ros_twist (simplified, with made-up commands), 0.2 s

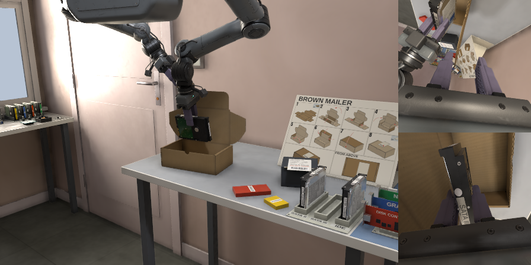R 357 8 984, 27 -1 -96, -96 3 -27, 27. L 453 123 1125, -8 -71 -70, 99 0 -11, 40. Base. Camera -906 -747 1307, 84 48 -25, 49 -87 -3

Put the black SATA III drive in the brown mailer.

right_twist: {linear: {x: 0.003, y: 0.023, z: -0.005}, angular: {x: -0.01, y: -0.05, z: 0.10}}
right_gripper: {position: 0.000}
left_twist: {linear: {x: 0.000, y: 0.000, z: 0.000}, angular: {x: 0.00, y: 0.00, z: 0.00}}
left_gripper: {position: 0.040}
cmd_vel: {linear: {x: 0.000, y: 0.000}, angular: {z: 0.00}}
